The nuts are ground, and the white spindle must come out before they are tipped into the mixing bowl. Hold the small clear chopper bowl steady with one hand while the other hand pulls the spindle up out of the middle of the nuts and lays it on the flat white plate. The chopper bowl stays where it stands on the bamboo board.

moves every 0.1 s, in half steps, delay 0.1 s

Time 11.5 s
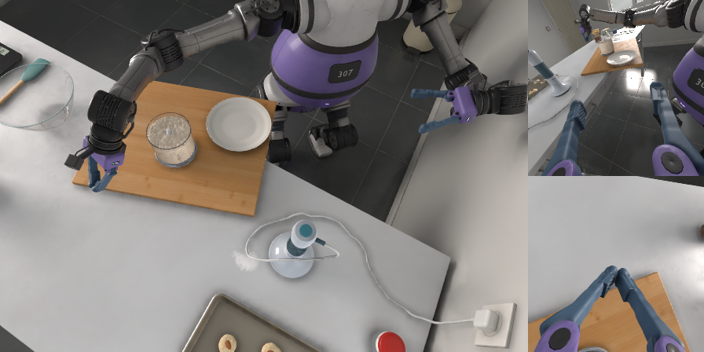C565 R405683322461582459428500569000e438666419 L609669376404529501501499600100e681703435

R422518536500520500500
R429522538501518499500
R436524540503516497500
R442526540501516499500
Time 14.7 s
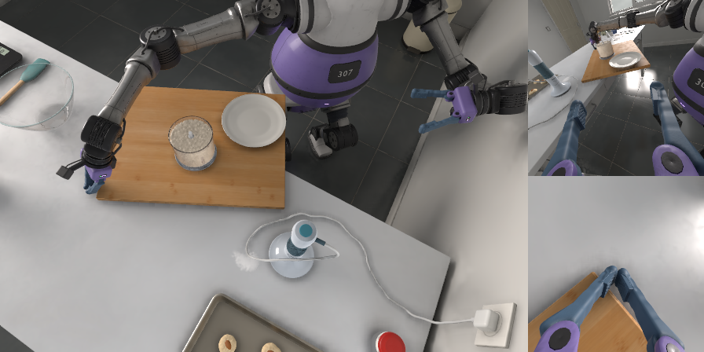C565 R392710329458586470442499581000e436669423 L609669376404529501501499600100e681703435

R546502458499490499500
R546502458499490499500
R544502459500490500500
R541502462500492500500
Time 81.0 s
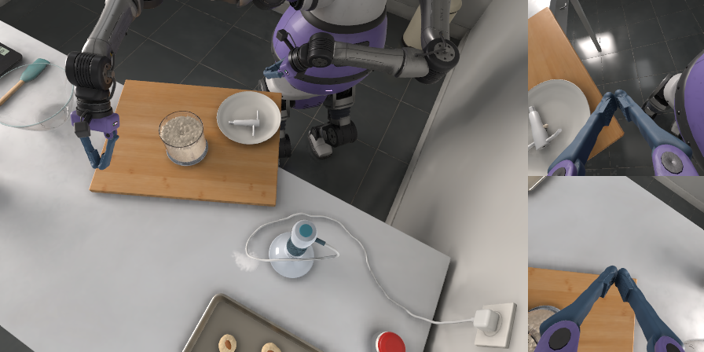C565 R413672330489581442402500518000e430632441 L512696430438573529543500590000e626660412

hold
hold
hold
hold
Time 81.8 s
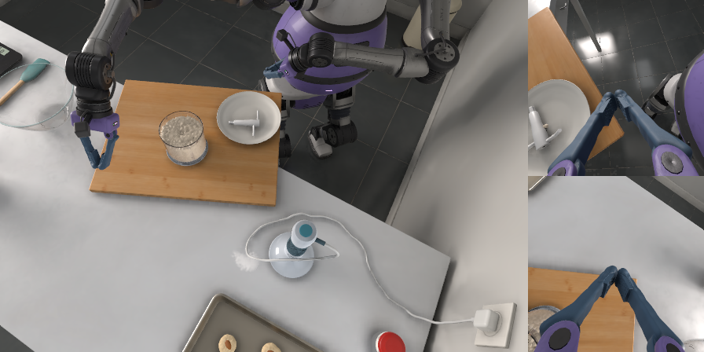C565 R413672330489581442402500518000e430632441 L512696430438573529543500590000e626660412

hold
hold
hold
hold
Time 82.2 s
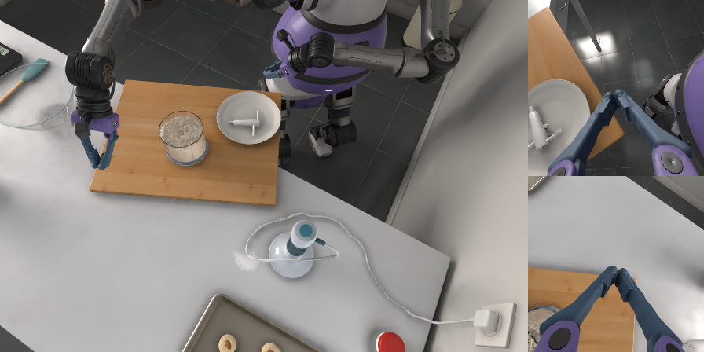C565 R413672330489581442402500518000e430632441 L512696430438573529543500590000e626660412

hold
hold
hold
hold
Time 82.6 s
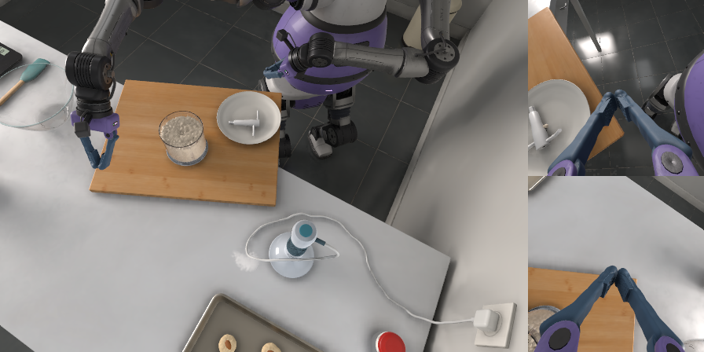C565 R413672330489581442402500518000e430632441 L512696430438573529543500590000e626660412

hold
hold
hold
hold
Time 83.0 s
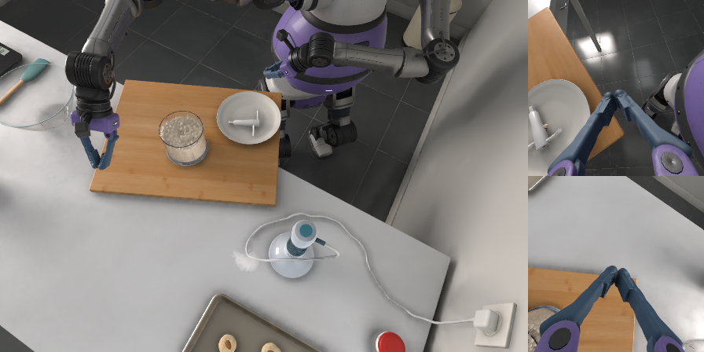C565 R413672330489581442402500518000e430632441 L512696430438573529543500590000e626660412

hold
hold
hold
hold
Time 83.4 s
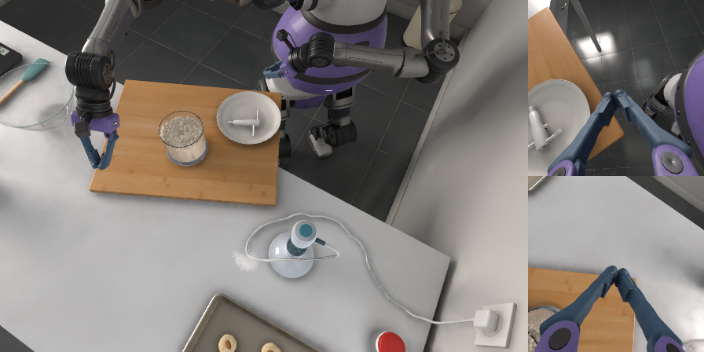C565 R413672330489581442402500518000e430632441 L512696430438573529543500590000e626660412

hold
hold
hold
hold
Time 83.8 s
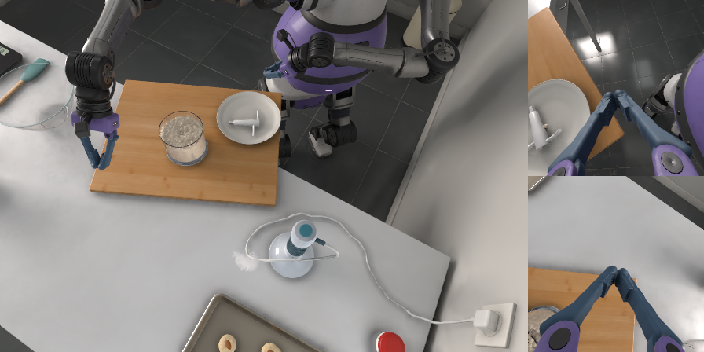C565 R413672330489581442402500518000e430632441 L512696430438573529543500590000e626660412

hold
hold
hold
hold
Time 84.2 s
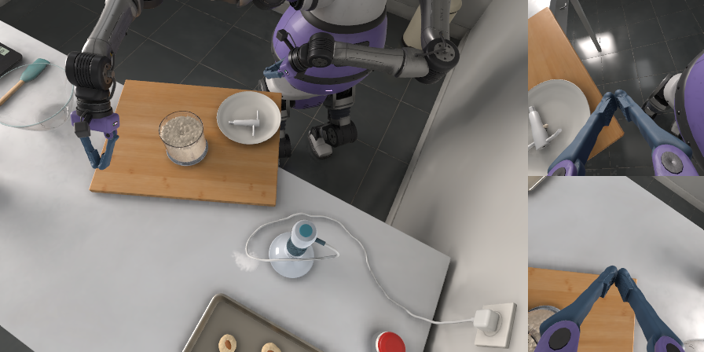C565 R413672330489581442402500518000e430632441 L512696430438573529543500590000e626660412

hold
hold
hold
hold
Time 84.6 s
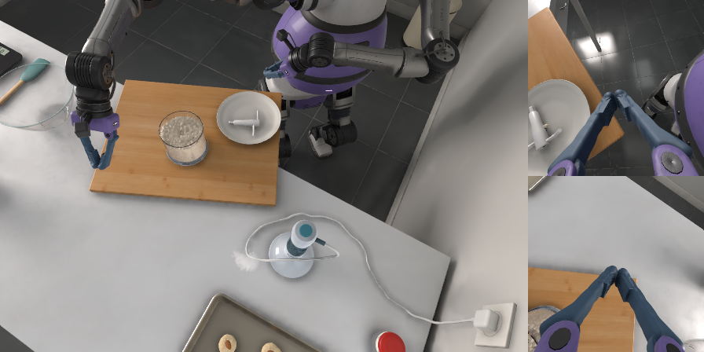C565 R413672330489581442402500518000e430632441 L512696430438573529543500590000e626660412

hold
hold
L506514503
L508530506
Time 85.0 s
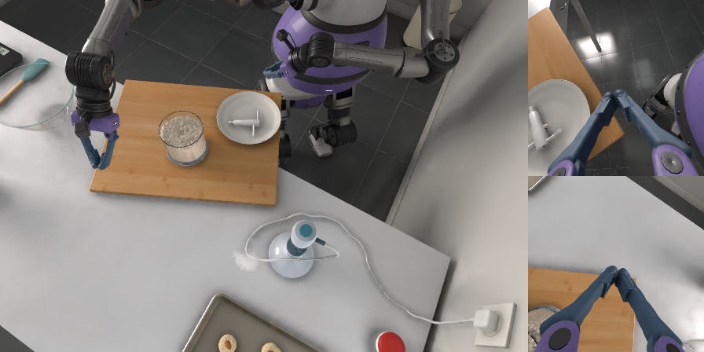C565 R412672330489581442402500518000e430632441 L512696430438573529543500590000e626660412

L511542506
R501498501500500500510 L511548506
R511492503500500500508 L508544500
R524486505497500500518 L503534494
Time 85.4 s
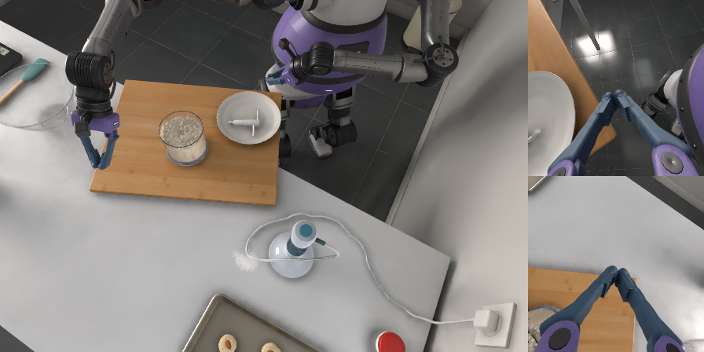C565 R413672330489581442402500518004e430632441 L514706432438573529543500590000e628664413

R539478507494498500500 L501520486
R553468511493498501526 L500508476500498500500
R567460514491498502500 L496500463501492504500
R577456516490496501519 L495500453503486506500
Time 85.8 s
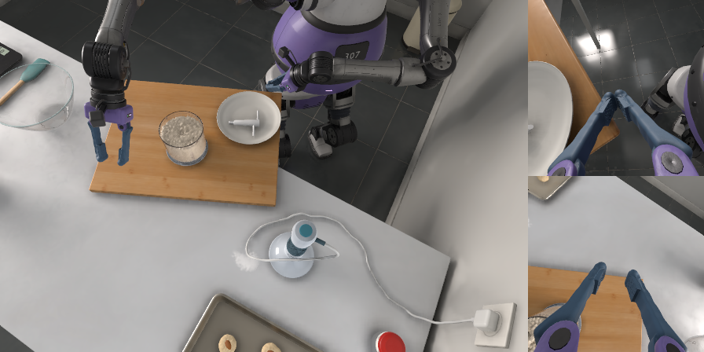C565 R425665333489577437401500517035e430626447 L514709427437572528541500591000e629667414

R580456516490496501500 L493500442503482506500
R580456516490496501519e502486523 L493502439502480509500
R580456516490496501500 L493502442502480509500
R580456516492498500519 L493504442501480507500
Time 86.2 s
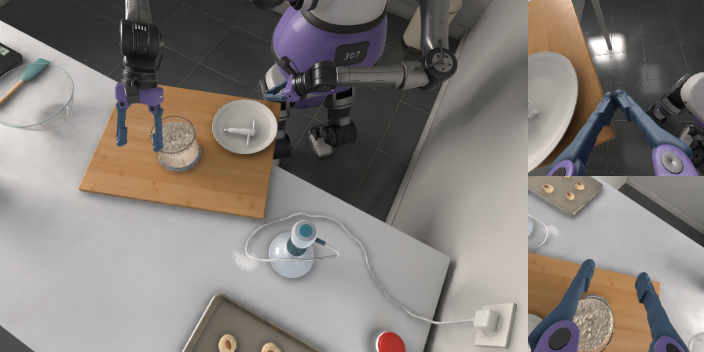C565 R441656336490572432401500514068e431622452 L513709417430568522530500595000e631669414

R579456515492498500500 L493504439501480507500
R577458513490496501513 L491504437502480509500
R567464511490496501500 L490502439502480509500
R555470509494496500505 L490502442500482508500
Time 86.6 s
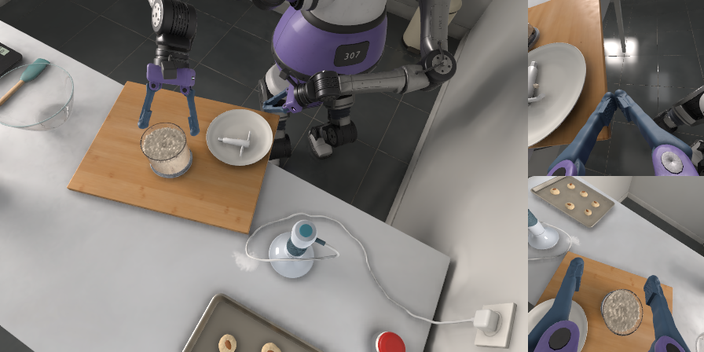C565 R458646340490567426401499513095e431620453 L511709405424563513516500599000e631671415

R539478507496498498500 L488502440500482508500
R524488505497498500500 L488500437500480508500
R511496500 L488500440500480508500
L488500440500480508500
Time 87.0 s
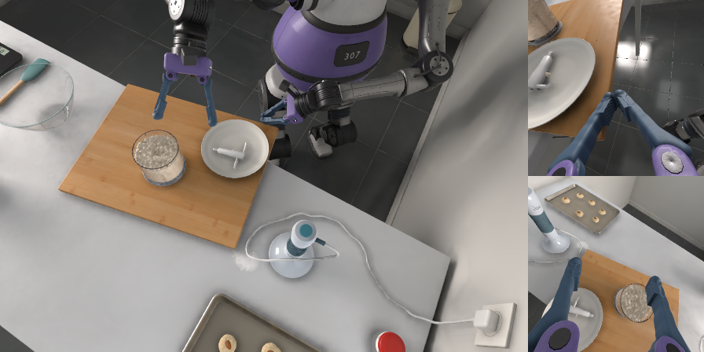C565 R466642342491564424401500511100e431620452 L509709393419559502502500600000e630673415

L487500439498480510500
L487500441498480510500
L487498444500480508500
L488498446500482508500
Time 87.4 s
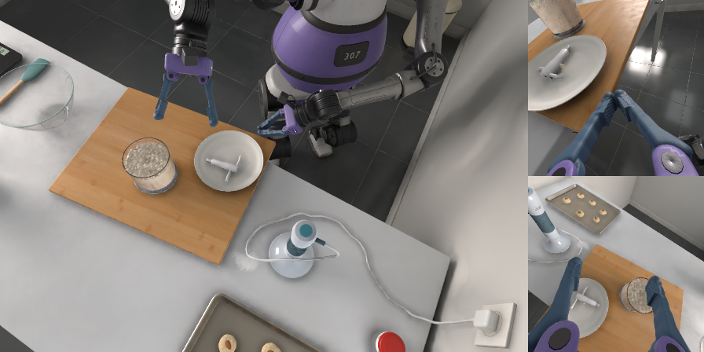C565 R466642342491564424401500511100e431621452 L506709381416553490488500599000e627674416

L489498450498482510500
L489498456497484508500
L489500458497486506500
L490500460497486506500
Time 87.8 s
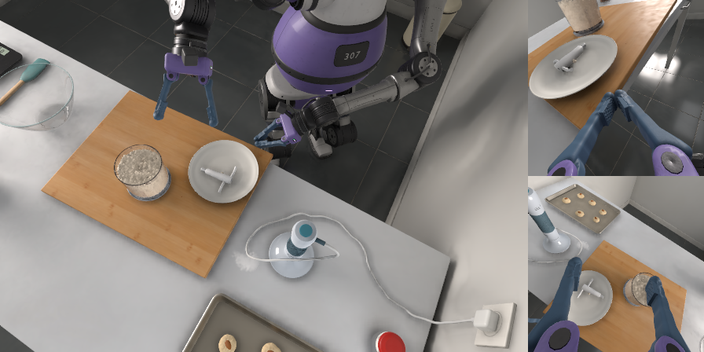C565 R466642342491564424401500511100e431621452 L504709371415547479476500597000e623675417

L492500464498486507500
L494498470500488506500
L502492493
L511486515500498500510
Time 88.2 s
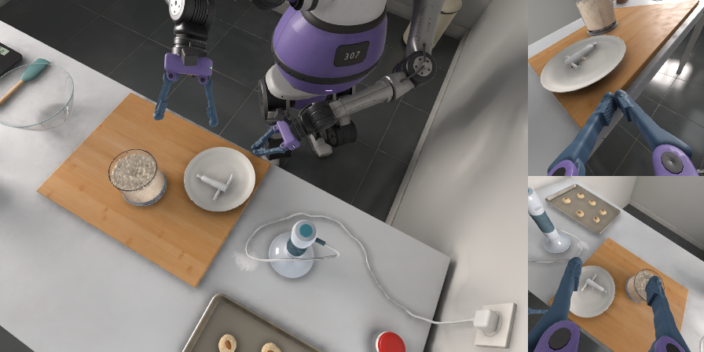C565 R466642342492564424401500511100e431621452 L503708364415544470467500594000e620675418

L520476531500500500507
L531466537499500499525
L544456536500500497500e561482487
L555446531503500494540
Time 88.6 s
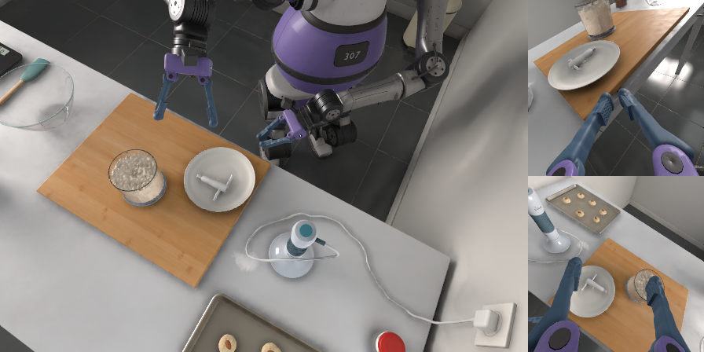C565 R466642342492564424401500511100e431621452 L510700371416545469466500594024e632672415

L563438527503500494527
L567434525503500494527
L570434526503500492500
L567434525503500492528
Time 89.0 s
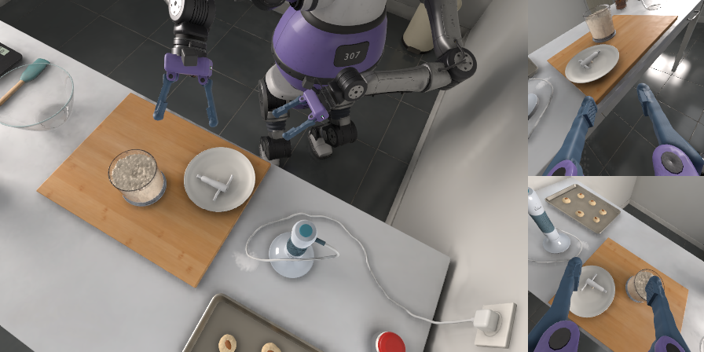C565 R466642342492564424401500511100e431621452 L523688376418548470465500594075e643668414

L559442522503500494500
L550452519503500494510
L536466513
L524478508e521476502
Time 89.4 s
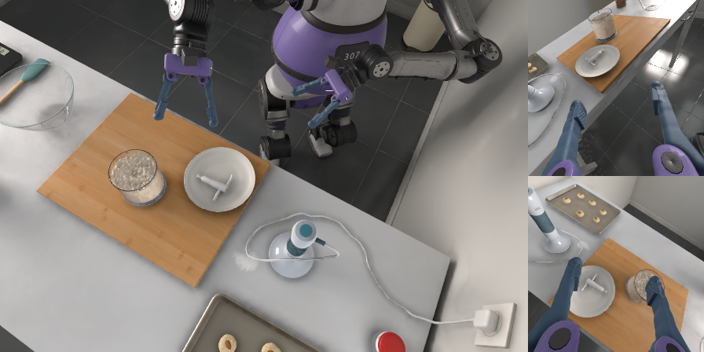C565 R466642342492564424401500511100e431621452 L536675381420552470464500593100e657658414

L510490505501502499500e511484500
hold
L500500500
hold
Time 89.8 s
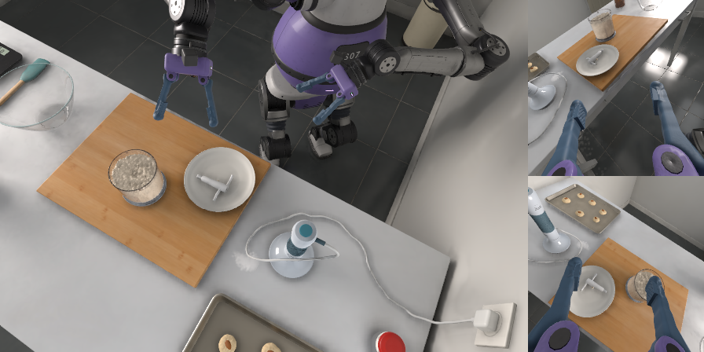C565 R466642342492564424401500511100e431621452 L537674382420553471465500594100e659656414

hold
hold
hold
hold
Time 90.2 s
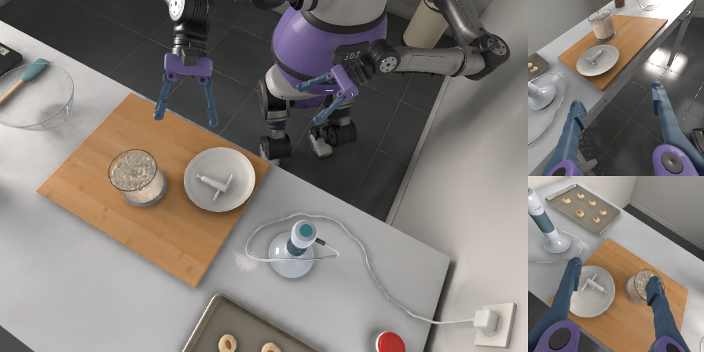C565 R466642342492564424401500511100e431621452 L537674382420553471465500594100e659656414

hold
hold
hold
hold
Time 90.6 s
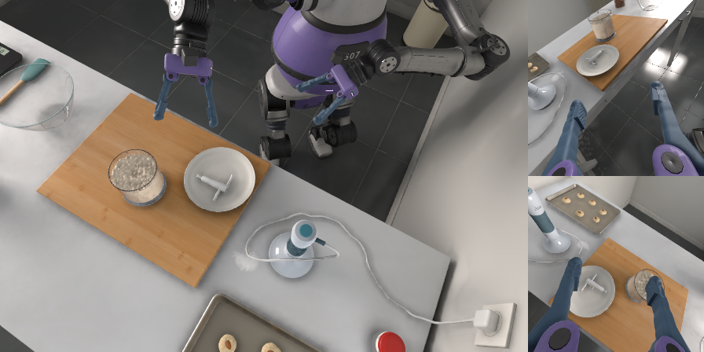C565 R466642342492564424401500511100e431621452 L537674382420553471465500594100e659656414

hold
hold
hold
hold
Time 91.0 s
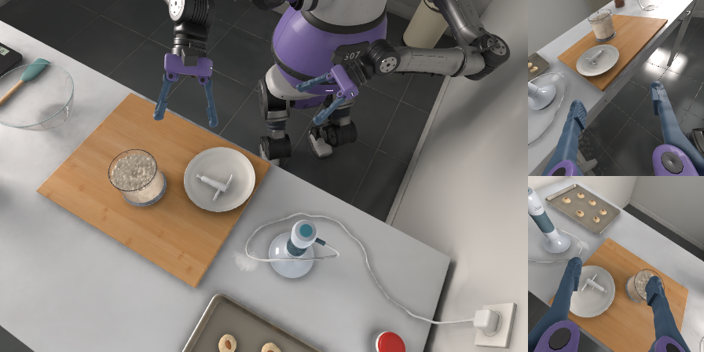C565 R466642342492564424401500511100e431621452 L537674382420553471465500594100e659656414

hold
hold
hold
hold
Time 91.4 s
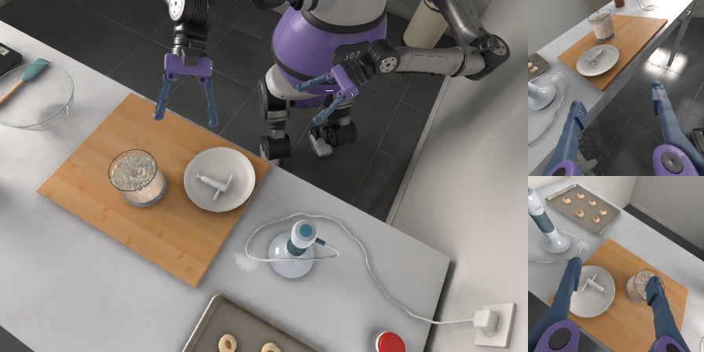C565 R466642342492564424401500511100e431621452 L537674382420553471465500594100e659656414

hold
hold
hold
hold
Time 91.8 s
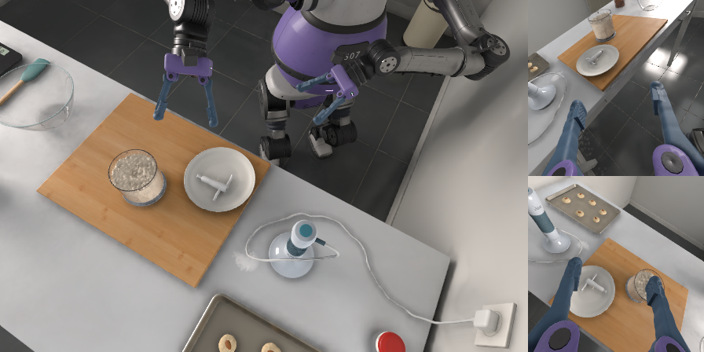C565 R466642342492564424401500511100e431621452 L537674382420553471465500594100e659656414

hold
hold
hold
hold
hold
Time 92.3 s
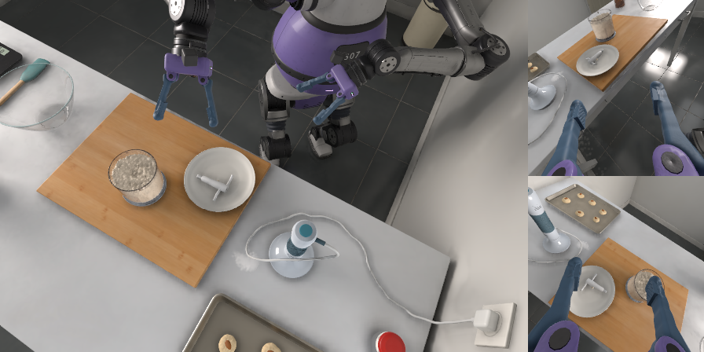C565 R466642342492564424401500511100e431621452 L537674382420553471465500594100e659656414

hold
hold
hold
hold
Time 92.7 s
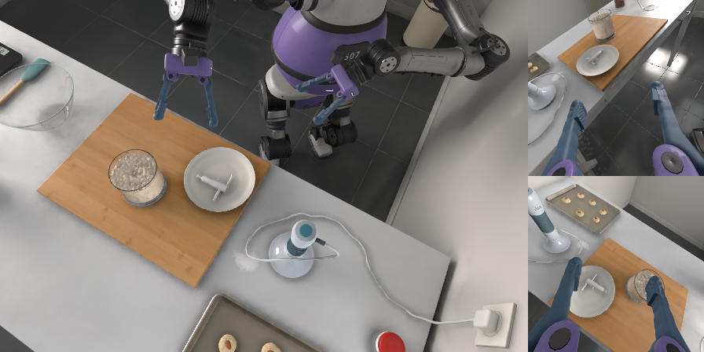C565 R466642342492564424401500511100e431621452 L537674382420553471465500594100e659656414

hold
hold
hold
hold
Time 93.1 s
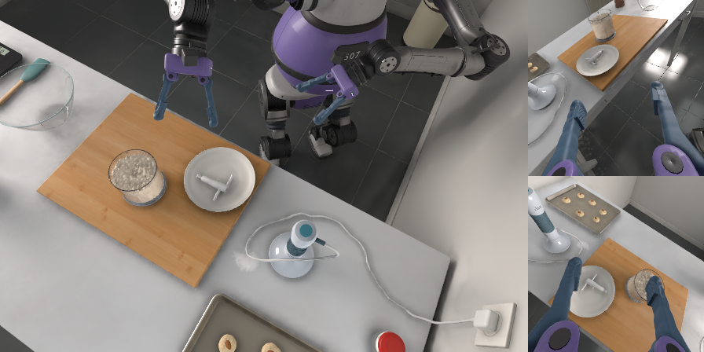C565 R466642342492564424401500511100e431621452 L537674382420553471465500594100e659656414

hold
hold
hold
hold
hold
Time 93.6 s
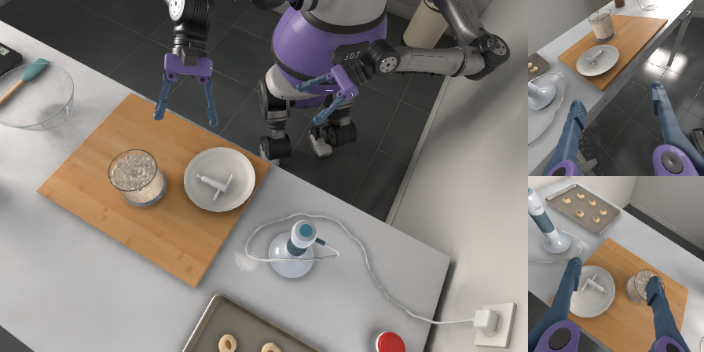C565 R466642342492564424401500511100e431621452 L537674382420553471465500594100e659656414

hold
hold
hold
hold
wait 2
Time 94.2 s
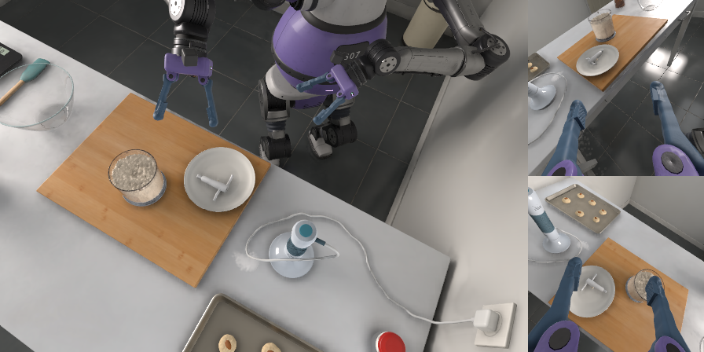C565 R466642342492564424401500511100e431621452 L537674382420553471465500594100e659656414

hold
hold
hold
hold
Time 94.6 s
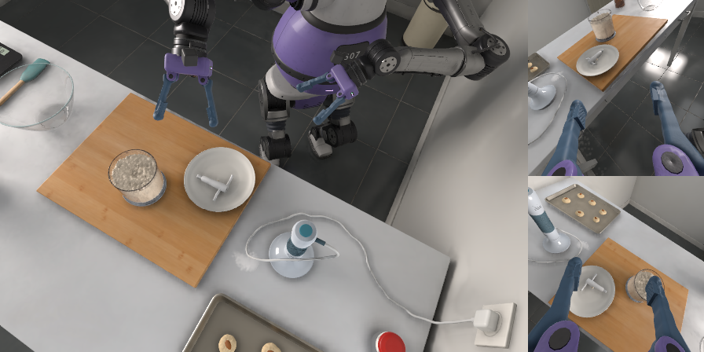C565 R466642342492564424401500511100e431621452 L537674382420553471465500594100e659656414

hold
R496508490500502500496
R491518476500504500485
R485532460500504500500
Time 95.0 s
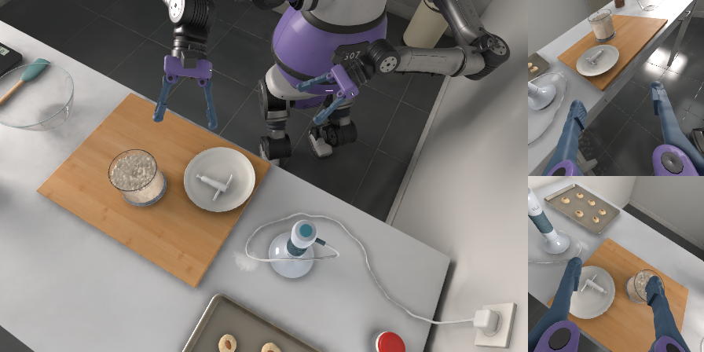C565 R465644339490565424401500512098e431622449 L537674382420553471465500594100e659656414

R480544445501506499474
R474552434503508500500
R473556427503508500486
R471560424500508500500
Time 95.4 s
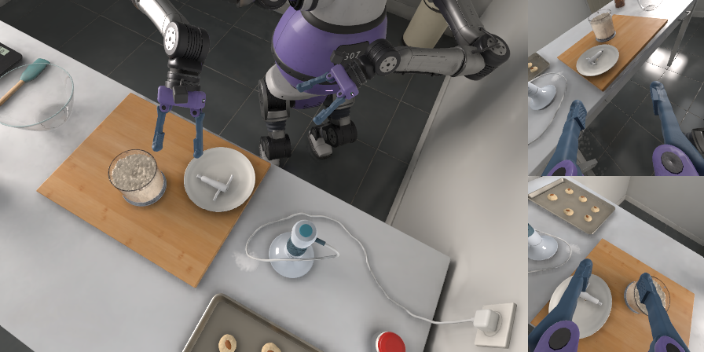C565 R461653327487566426401500517068e431630440 L537674382421553471465500594100e659656414

R469560425500508500487e527624420
R469560425501510499500e538604427
R473558424501510501486
R473558424501508501500
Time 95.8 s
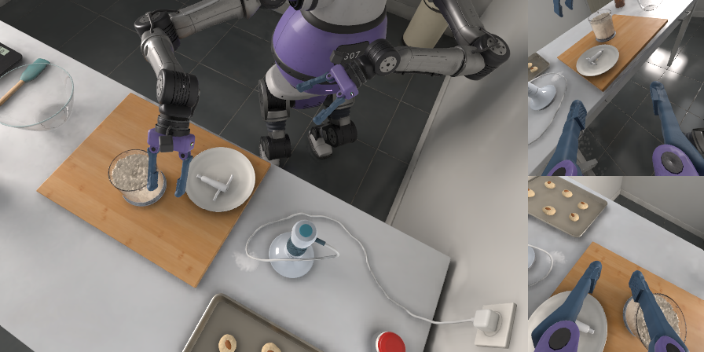C565 R454667311484567428403501523041e436655423 L537674382421553471465500594100e659656414

R472558422501508501486
R471558424501510501500
R472556422499510501489
R471556424499508501500
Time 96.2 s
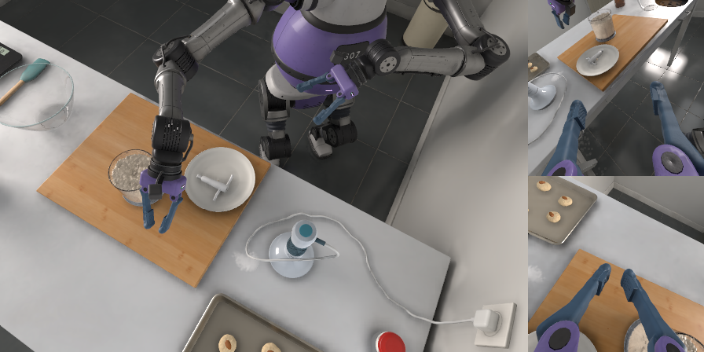C565 R448680294479569431404500529014e448666409 L537674382421553470465500594100e659656414

R470556427500508500495
R476556435500506500500
R481556447499504501500
R483556455
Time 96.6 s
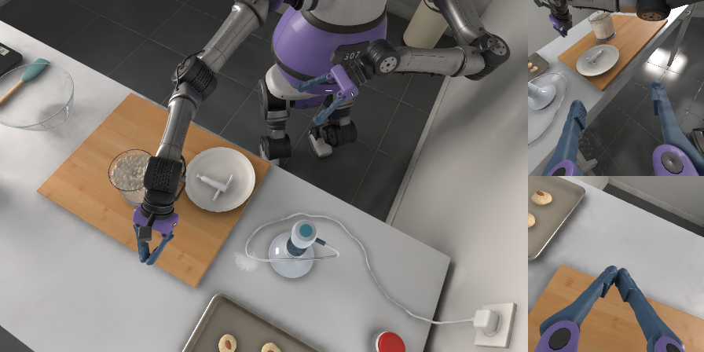C565 R442696277476570433406500534000e465668393 L537674382421553471465500594100e659656414

R485554463
R490548477
R495536488
R497524497499502501500
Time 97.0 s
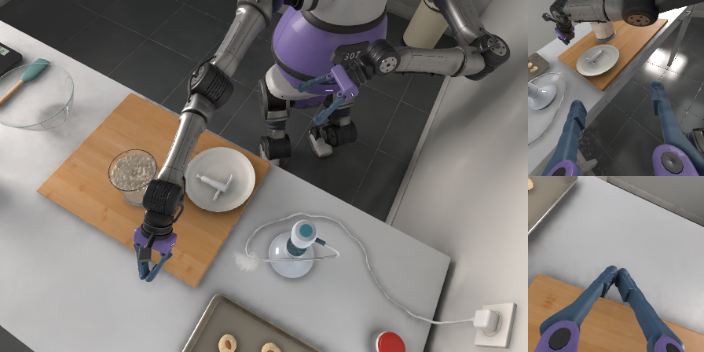C565 R440706272476570433406500534000e473665387 L537674382421553471465500594100e659656414

R503518506
R502510511
R502502517
R505500517
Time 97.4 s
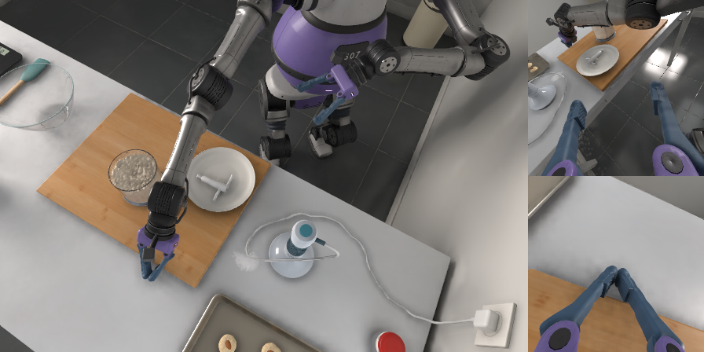C565 R440709274475569433406500535000e471669390 L537674382420553471465500594100e659656414

R504500516
R505500514
R505500514
R502500509
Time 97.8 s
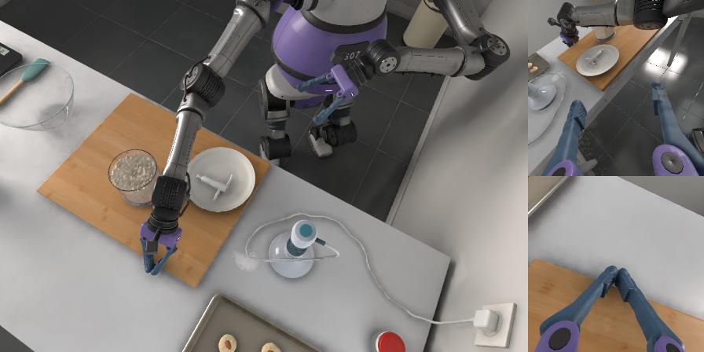C565 R441709277475569432406500535000e467672393 L537674382420553471465500594100e659656414

R500498506
R499488501
R496474496503500500510
R496460496500498500506
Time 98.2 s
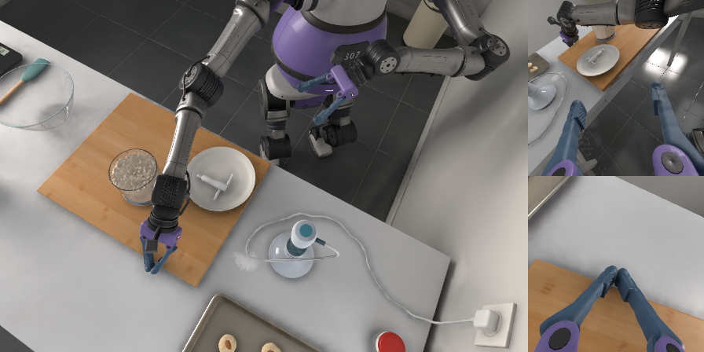C565 R441706277474569433406500535000e466671393 L537674382420553471465500594100e659656414

R499454499500498500512
R505442514
R516432532500500500514
R524430546497498500500
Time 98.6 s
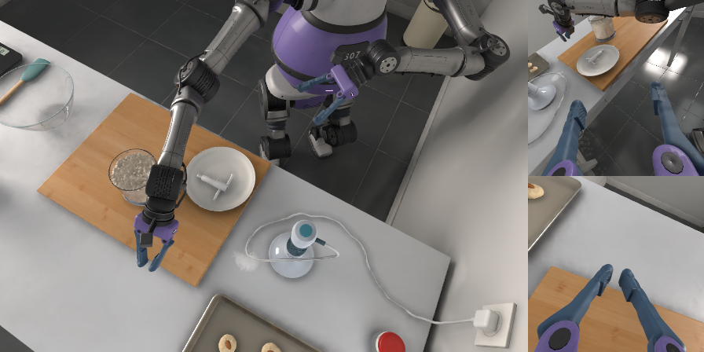C565 R442694280475569432406500535026e461669397 L537674382420553471465500594100e659656414

R532430552497496500515e453502543
R540434555496494501500
R549438556493492501516 L500500500
R551440556491490502500
